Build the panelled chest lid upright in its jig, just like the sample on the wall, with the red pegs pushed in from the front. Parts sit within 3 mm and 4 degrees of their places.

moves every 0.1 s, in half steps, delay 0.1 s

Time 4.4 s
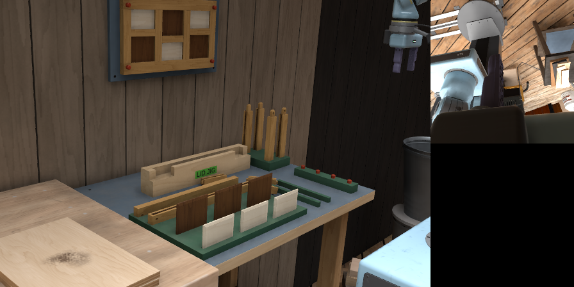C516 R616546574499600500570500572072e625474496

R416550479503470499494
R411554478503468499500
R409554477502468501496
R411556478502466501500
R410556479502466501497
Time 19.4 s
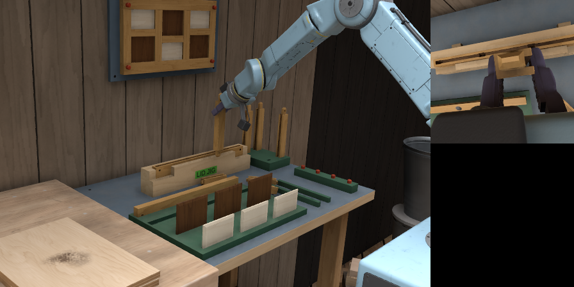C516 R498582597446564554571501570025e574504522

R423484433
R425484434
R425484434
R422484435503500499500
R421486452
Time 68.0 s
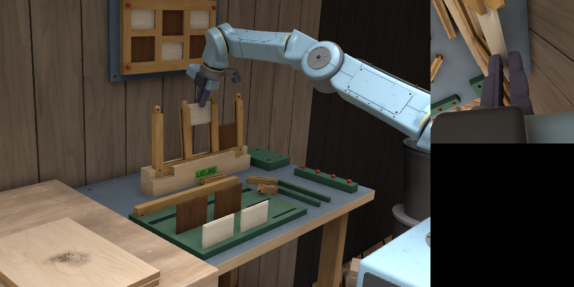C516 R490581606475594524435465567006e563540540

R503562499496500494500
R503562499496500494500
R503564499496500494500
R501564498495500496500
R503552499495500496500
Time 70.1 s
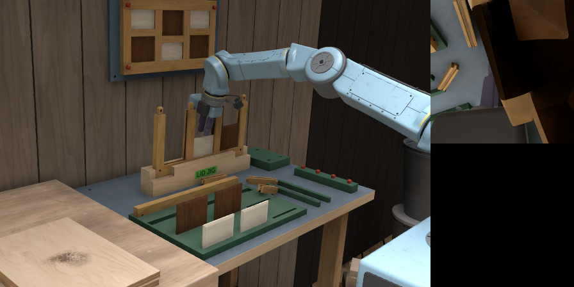C516 R495599602482597517432476569015e568541544

R544476455
R552476443
R552478430
R543484417499500497500
R529494409497500497500
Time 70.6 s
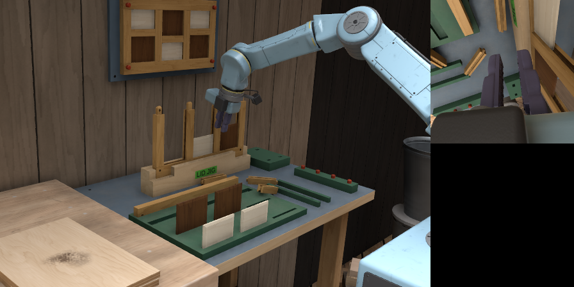C516 R507592587482597517432475569015e584517542

R514504404495500496500e514458471
R505514401494500494500
R500522401494500494500
R498530403495500496503
R498538407495500496500
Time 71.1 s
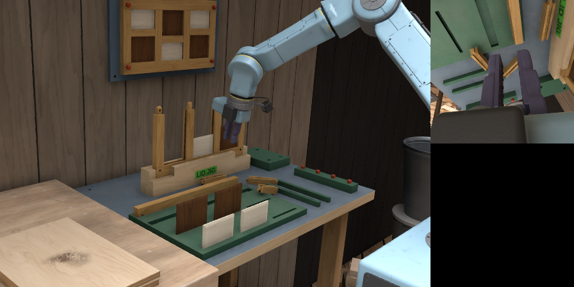C516 R511594561486598514431481570015e587505533

R500540410496500494506
R499542411
R500540422497500497500
R501534439497500497500
R500522462
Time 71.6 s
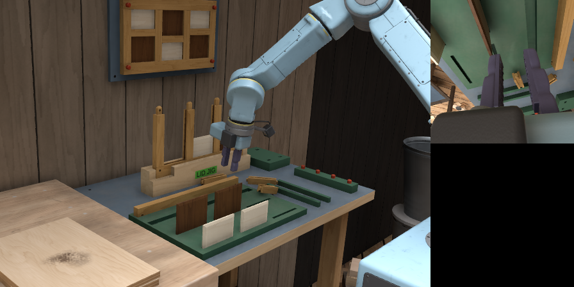C516 R512605536490599510431486571021e580503525

R499508483
hold
R500500500498500499500
R500500500
hold
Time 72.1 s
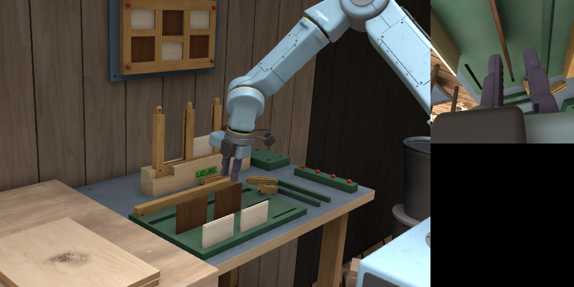C516 R512608531491599509431487571021e577503524

R500510500500500500497
R499532502
R497542503500500500495
R497530503
R497512501
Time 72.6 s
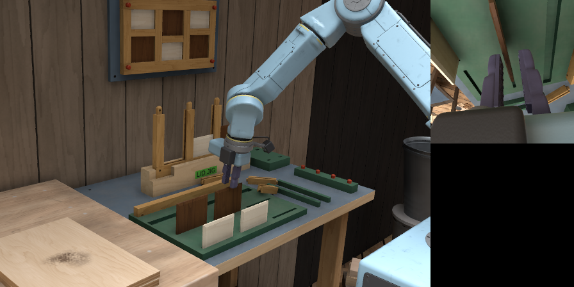C516 R511614532491599509431487571016e575506525

R499504502
hold
hold
R500500500500500500484
hold
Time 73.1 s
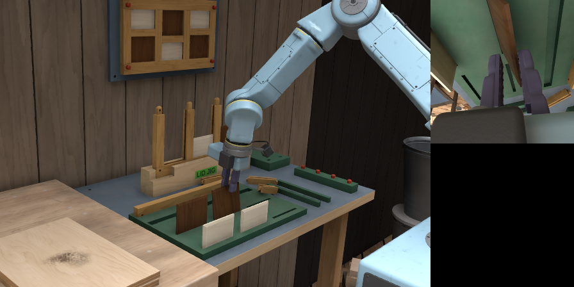C516 R511615532491599509431487571016e574507526

hold
hold
hold
hold
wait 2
R500478500
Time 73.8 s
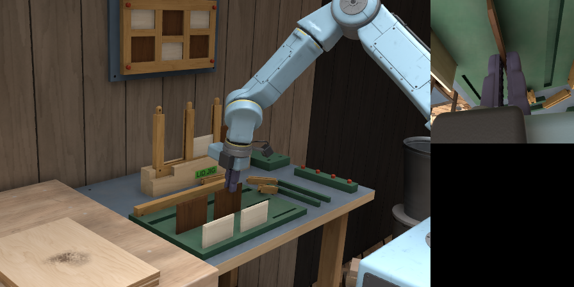C516 R511615532491599509431487571005e574507526

R496456505502500501500e521480499
R484438524503500503500
R474432542505500504500
R466428552504500506500
R463424557506500506500
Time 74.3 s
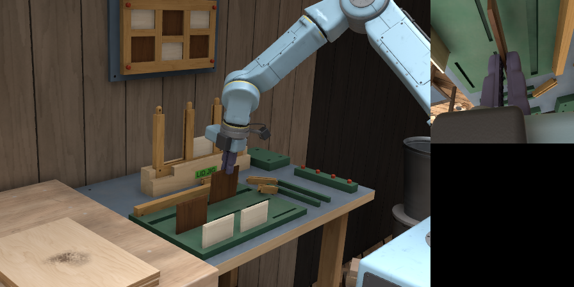C516 R508603537489599511431485571005e578503525

R460424561506500506500
R460426559506500506500
R462426559506500506500
R462426559506500506500
R460426559506500506500
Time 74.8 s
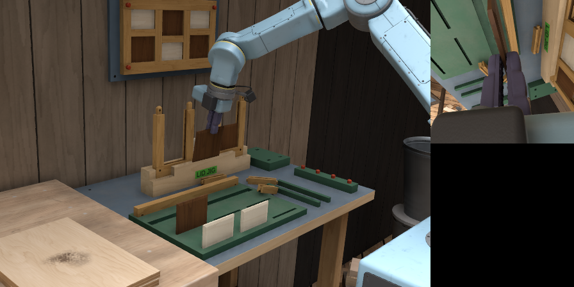C516 R497582553484597516432477570005e579503526

R460428559506500506500
R461426561506500506500
R463428557506500506500
R465440552506500506500
R466454548505500504500
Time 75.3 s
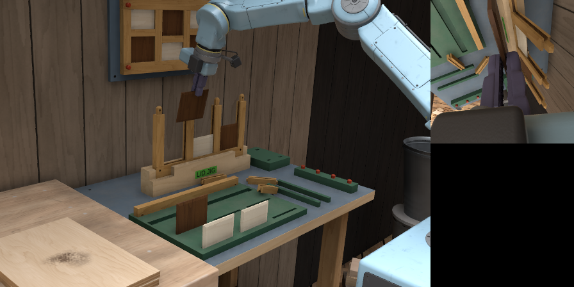C516 R486562569478595521434469568005e573508526

R467468544503500503500
R468486536
R473500531502500501500
R481504519
hold
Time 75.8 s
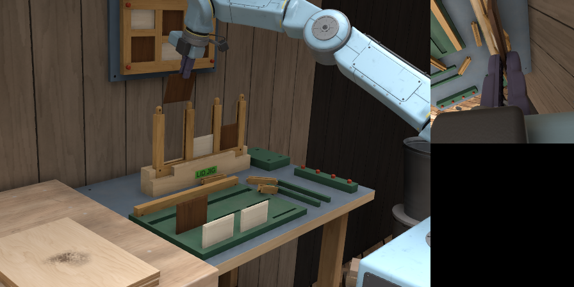C516 R478555580475594524434466567005e558524526

R500498500
hold
hold
hold
R500516500498500499500
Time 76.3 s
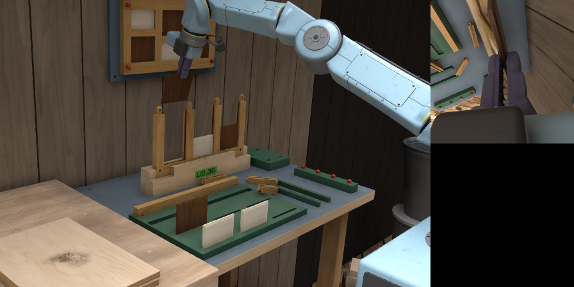C516 R477555581475594524434466567005e556527525

R500530500497500497500
R499532502495498496500
R497524501
R497520501498500499500
R497518503
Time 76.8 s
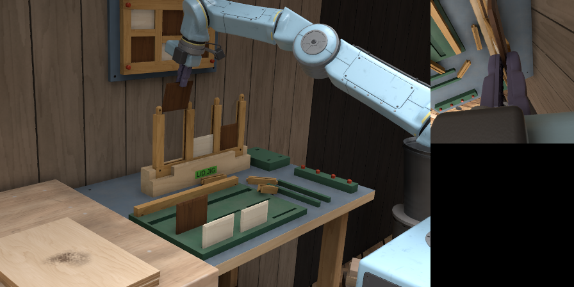C516 R476561581477595521433469567005e555530527

R491512510503500503500
R482506515508500507500
R481498519511500510500
R481496521511500512500
R481496521511500512500
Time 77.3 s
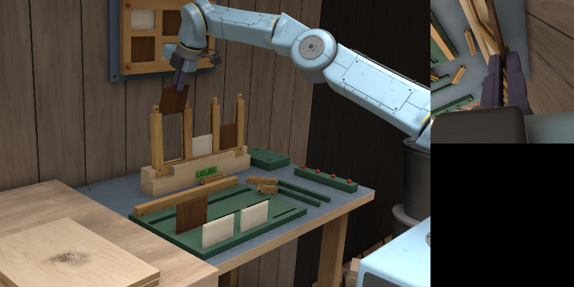C516 R474564584473593525434463566005e554532527

R481498519511500510500
R481500519511500510500
R482506517510500509500
R488526511503502503500
R496546505497500497500
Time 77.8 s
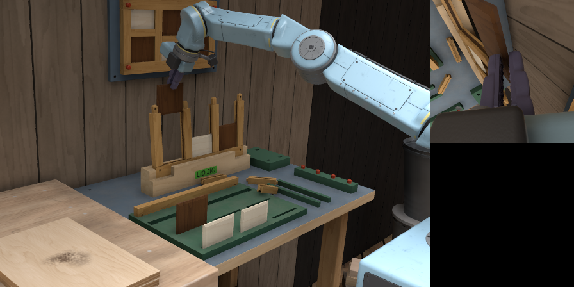C516 R470563588466588532438453563007e554533528

R500558500494500494500
R503562499494500492500
R501564496494500492500
R501564496492500493500
R503562499494500494500
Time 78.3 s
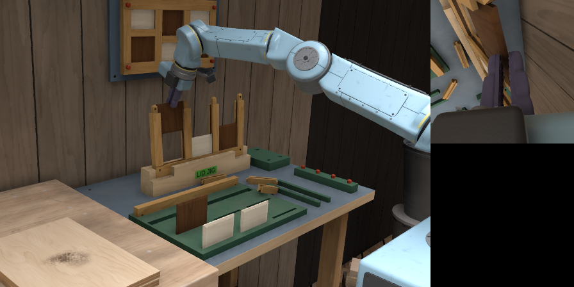C516 R470578588471592527435460565007e553539529

R503564499494500494500
R503566497494500494500
R503562499496500494500
R503550499496500494500
R500538500497500497500
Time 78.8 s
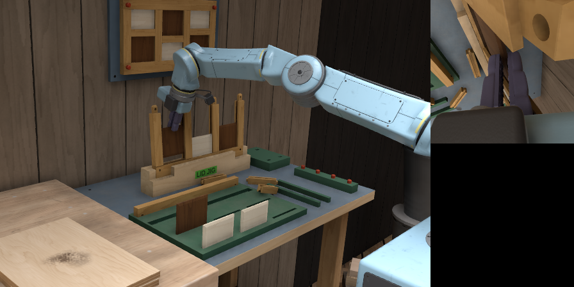C516 R471594586477595521433469568006e551548531

R498524499
hold
R499506504500500500500
hold
hold
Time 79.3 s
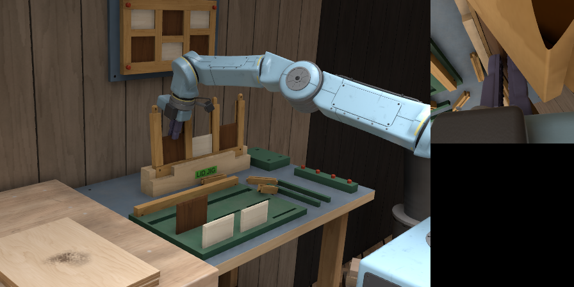C516 R472598586480596519432472568006e550551531

R497506503499500502510
R497506503500500500509
hold
hold
hold
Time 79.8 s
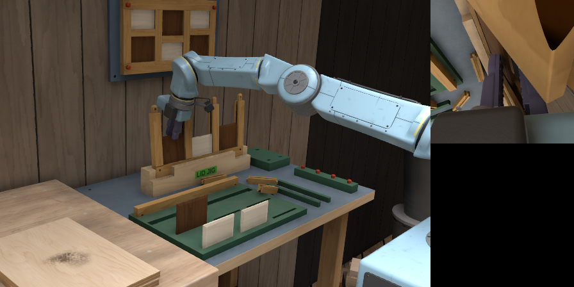C516 R472599586480596519432472568015e549552530

hold
R508488494e531458516
R518472485
R528462473501500503500
R533472462
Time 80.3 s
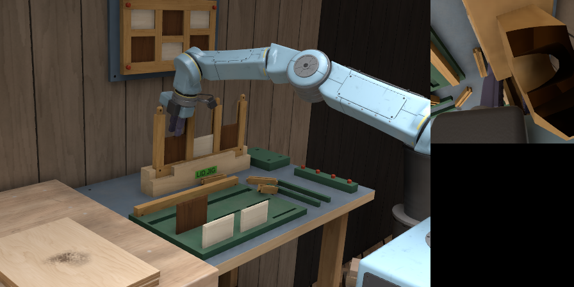C516 R474595584480596520433472568015e554544533

R540476460
R546476456
R556478449497500501500
R567486448497498501503
R580508461495498503500
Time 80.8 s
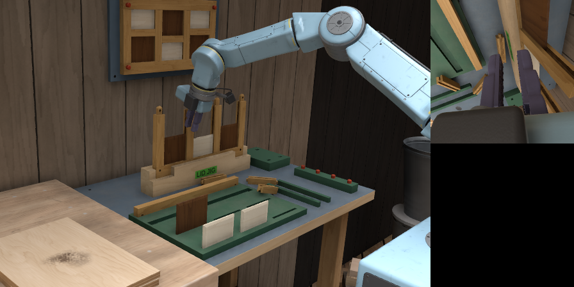C516 R487588571478596520433471568015e570520534

R589530478490496505505
R593550498487496506500
R592558508487494508503
R589562510486494510500e583514548
R589562512487496508500e583522548
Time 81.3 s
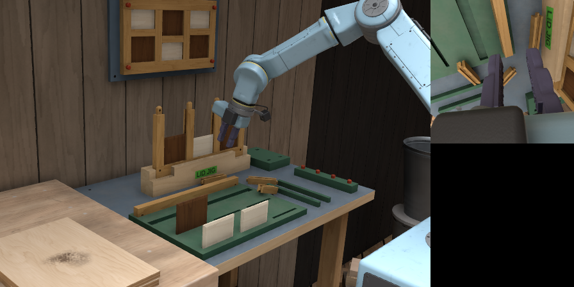C516 R512599569472595510432473568023e591510539

R589560512489496509500
R587560511489494509505
R587560511487494508500
R585560510487494508500
R570548510491496508500
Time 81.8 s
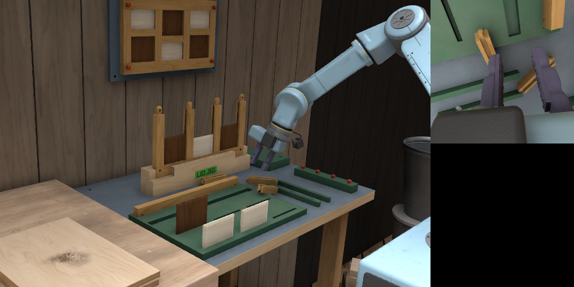C516 R536616572464593498431475567028e614518552

R553534506494498506500
R528520503
R510508501497500501500
hold
hold
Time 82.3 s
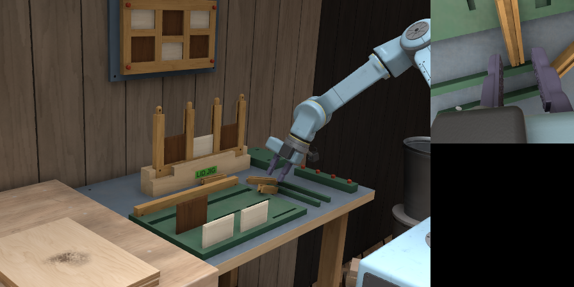C516 R545622573460591493431475568028e627525556

R487524502501500498497
R477544501501500498496
R479536501
R491514501
R497504501
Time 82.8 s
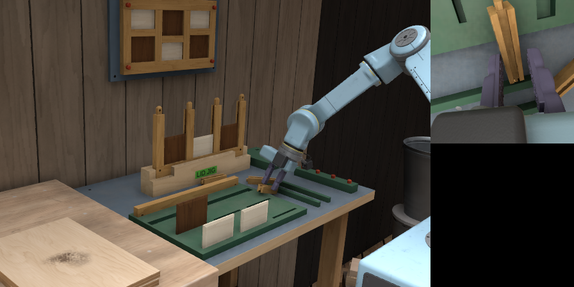C516 R542629573461592493430475568024e622529558

hold
hold
R500498500500500500476
hold
R500500500
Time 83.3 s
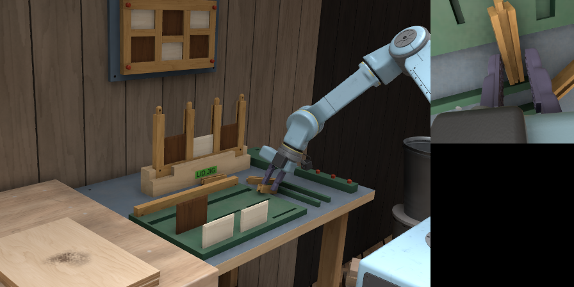C516 R541629574461592493430475568019e621530558

hold
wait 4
R501502498
hold
hold
hold
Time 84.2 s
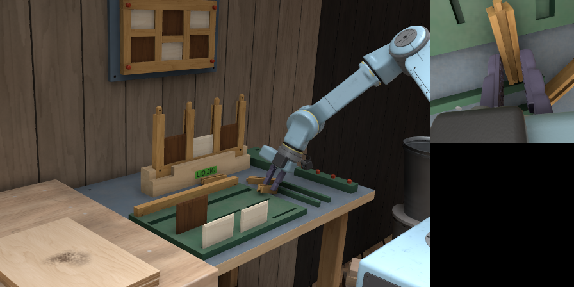C516 R542629573461592493431475567017e621529558

R508484501
R511462504
R495442515503500497500
R471432524508502494500
R451426528511504491500
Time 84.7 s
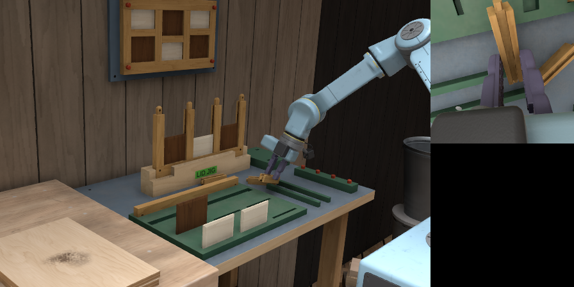C516 R541620576462592495430475567017e623525556

R442424532511504491500
R437424532514504490500
R439426533514504490500e441476475
R439426533514504490500
R438424535514504490500
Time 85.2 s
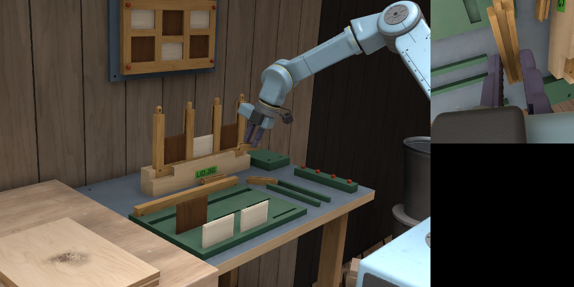C516 R525599584471595507431474567017e608515549

R439424533514504490500
R439424533513504492500
R439426533513506492500
R442430532514506490500
R446440531511504491500
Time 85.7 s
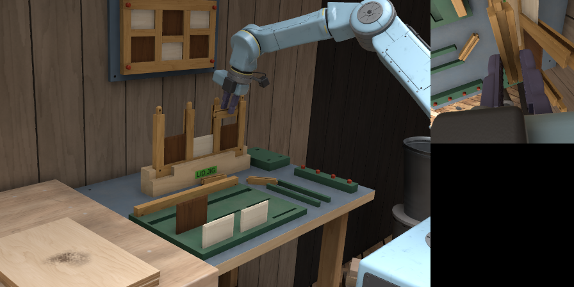C516 R508578593480596520431472567017e590514542

R450452532509502492500
R454466531508502494500
R462486528
R470500528
R483506520
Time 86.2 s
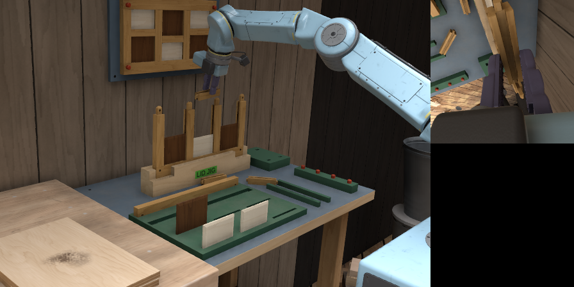C516 R496569601485595526431471566017e569526537

hold
hold
hold
hold
hold
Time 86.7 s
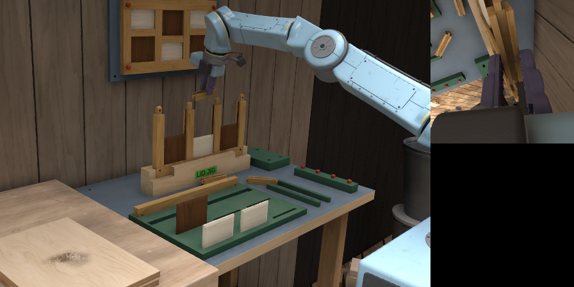C516 R495569603485595527431471566017e564533537

R498516499499500497500
R496532499495502496500
R494536498
R497526497498500499500
R499516496497498501500
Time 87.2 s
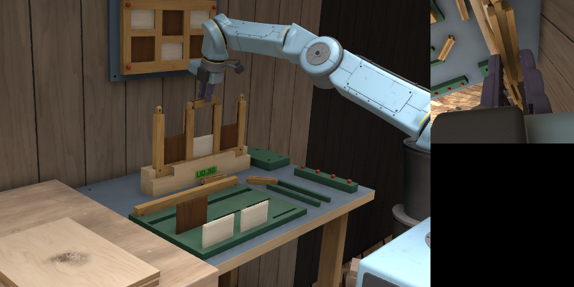C516 R494575602487596524431474567017e562537537

R498510499497500503500
R499506502496500505500
R502506501494500504500
R502506501494500504500
R500508500496500505500
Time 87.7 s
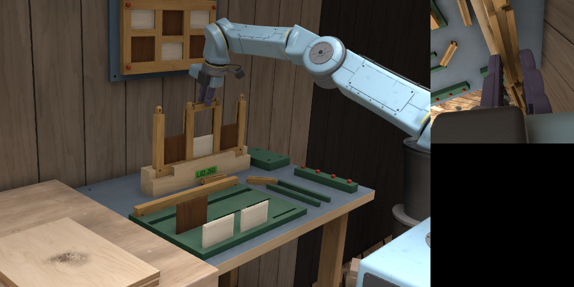C516 R494578602484597520432474568017e564537539

R500504500497500503500
hold
hold
hold
hold
hold
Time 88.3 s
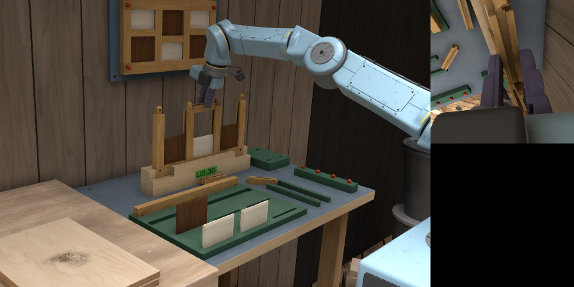C516 R494579602482597519432474569017e565537540

R502502501498500499500
R502506501496500499500
R502524501495500496500
R500544500496500494500
R497560501495500496500
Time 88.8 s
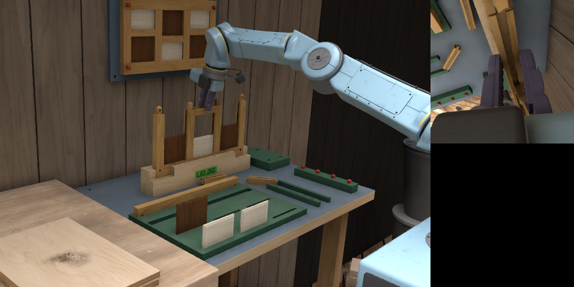C516 R494582602484597516432477569017e563540540

R499562502497500497500
R501558503497500497500
R500548500497500497500
R498538499
R500524500
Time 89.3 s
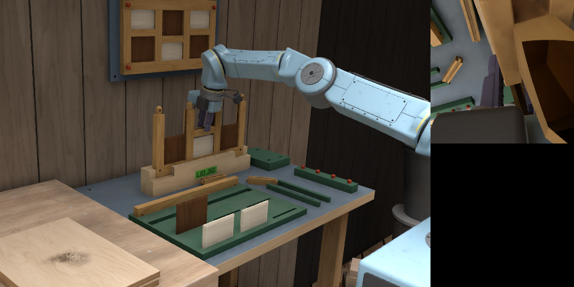C516 R494597602487598512431482570017e561549541

R502510501
hold
R500502500
hold
R500502500498500499515
hold
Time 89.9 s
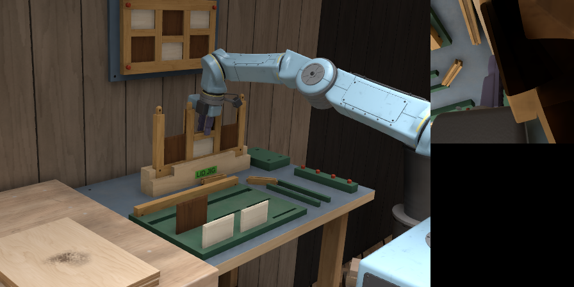C516 R494599603487598513431482570017e562550542

hold
R500500500
hold
hold
hold
R509482492
